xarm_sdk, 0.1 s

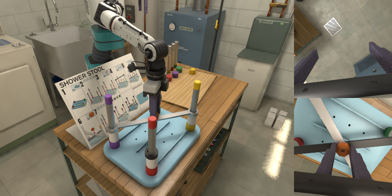R 48 -813 150, 0 0 -100, 66 75 0, 32. L 420 308 340, 0 0 -100, 0 100 0, 128. Base. Camera -195 -1351 618, 30 78 -55, 93 -37 0
right.set_servo_cartesian([47.9, -812.7, 149.9, 179.8, 0.1, 138.6])
right.set_gripper_position(215)
left.set_servo_cartesian([420.1, 307.7, 340.5, 180.0, 0.0, -179.9])
left.set_gripper_position(850)
base.move(0.0, 0.0, 0.0)

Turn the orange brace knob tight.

right.set_servo_cartesian([48.1, -812.5, 150.1, 179.8, 0.1, 113.1])
right.set_gripper_position(0)
left.set_servo_cartesian([420.1, 307.8, 340.5, 180.0, 0.0, -179.9])
